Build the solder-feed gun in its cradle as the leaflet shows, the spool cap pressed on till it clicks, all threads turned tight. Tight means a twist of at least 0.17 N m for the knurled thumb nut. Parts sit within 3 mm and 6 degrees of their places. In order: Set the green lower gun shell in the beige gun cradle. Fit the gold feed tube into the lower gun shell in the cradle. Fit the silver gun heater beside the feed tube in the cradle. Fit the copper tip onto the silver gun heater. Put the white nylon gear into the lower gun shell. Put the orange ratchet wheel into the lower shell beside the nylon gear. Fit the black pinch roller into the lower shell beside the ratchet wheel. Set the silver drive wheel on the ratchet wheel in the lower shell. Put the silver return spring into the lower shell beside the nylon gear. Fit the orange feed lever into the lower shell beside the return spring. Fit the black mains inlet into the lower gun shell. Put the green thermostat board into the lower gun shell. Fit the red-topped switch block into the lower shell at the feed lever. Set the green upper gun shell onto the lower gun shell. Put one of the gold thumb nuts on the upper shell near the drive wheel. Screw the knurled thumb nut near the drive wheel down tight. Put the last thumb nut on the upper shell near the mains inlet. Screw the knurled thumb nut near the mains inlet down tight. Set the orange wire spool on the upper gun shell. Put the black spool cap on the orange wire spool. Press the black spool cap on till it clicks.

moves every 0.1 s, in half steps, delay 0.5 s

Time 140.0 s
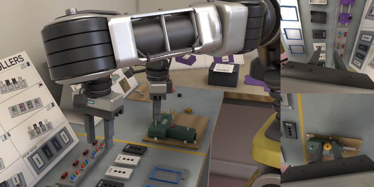C521 R514613486500600500484500599029e557538541 L477601426500600500413500550041e481526357

R500500500500500500500
hold
R500500500500508500500
R500500500500546500500
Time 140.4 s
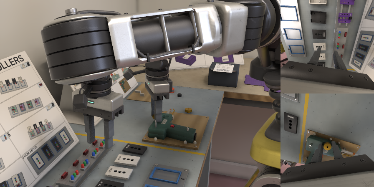C521 R514613487500600500480500598025e557538541 L477601426500600500413500550041e481526357

R500500500500586500500
R500500500500602500500
R501500498500606500500
R501500498500608500500
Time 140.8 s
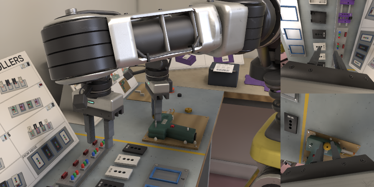C521 R514613487500600500481500598022e557538541 L477601426500600500413500550041e481526357

R500500500500608500500
R500500500500606500500
R500500500500606500500
R500500500500608500500
